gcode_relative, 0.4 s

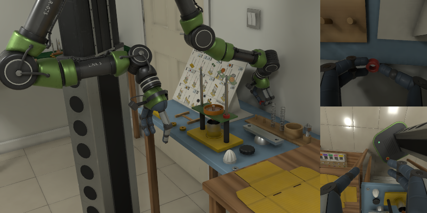R 220 -160 211, 0 0 -100, -91 42 0, 60, tips 0 -39 145, 12 37 146, -12 38 147. L 361 584 50, 7 9 -99, -81 59 -1, 18, tips 0 18 128, 12 -18 130, -12 -16 129. Base. Camera 764 -1101 732, -45 81 -37, 88 47 -7

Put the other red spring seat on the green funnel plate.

T1 G91 G1 X0.0 Y0.0 Z0.0 A0.0 B0.0 C0.0 S60.2
T2 G91 G1 X7.6 Y-12.2 Z21.4 A0.1 B3.3 C-2.0 S3.0
T2 M100 (thumb) 0.0 -0.1 1.0
